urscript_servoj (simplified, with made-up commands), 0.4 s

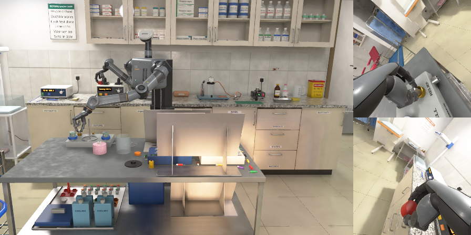R joints -36 23 77 128 44 -95 15, 87 -677 292, 0 0 -100, 45 -90 0, 32, tips 17 21 123, 26 70 125, 6 69 124, -14 43 57. L joints 54 15 -47 49 33 -46 4, 755 68 79, 13 19 -97, -82 57 0, 2, tips 16 -34 123, 25 -59 125, 6 -45 63, -14 -42 56. Torso joints 768. Base. Camera 1747 1869 656, -72 -65 -24, -67 74 2
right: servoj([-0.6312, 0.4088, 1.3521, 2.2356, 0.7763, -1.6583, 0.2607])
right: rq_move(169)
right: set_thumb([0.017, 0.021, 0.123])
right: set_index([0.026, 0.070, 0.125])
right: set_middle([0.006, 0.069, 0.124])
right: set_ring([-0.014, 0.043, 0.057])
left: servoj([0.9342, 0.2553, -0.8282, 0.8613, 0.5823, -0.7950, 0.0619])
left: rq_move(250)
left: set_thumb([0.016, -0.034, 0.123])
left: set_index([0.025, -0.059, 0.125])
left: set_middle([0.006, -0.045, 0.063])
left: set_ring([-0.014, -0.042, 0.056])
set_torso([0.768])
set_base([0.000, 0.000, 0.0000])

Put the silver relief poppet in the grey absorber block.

right: servoj([-0.6309, 0.4098, 1.3503, 2.2366, 0.7749, -1.6591, 0.2627])
right: rq_move(208)
right: set_thumb([0.018, 0.035, 0.120])
right: set_index([0.026, 0.064, 0.123])
right: set_middle([0.006, 0.062, 0.122])
right: set_ring([-0.013, 0.042, 0.056])
left: servoj([0.9384, 0.2357, -0.8349, 0.8138, 0.5876, -0.7642, 0.0518])
left: rq_move(255)
left: set_thumb([0.019, -0.045, 0.119])
left: set_index([0.024, -0.047, 0.121])
left: set_ring([-0.013, -0.043, 0.056])
set_base([0.000, 0.000, -0.0001])
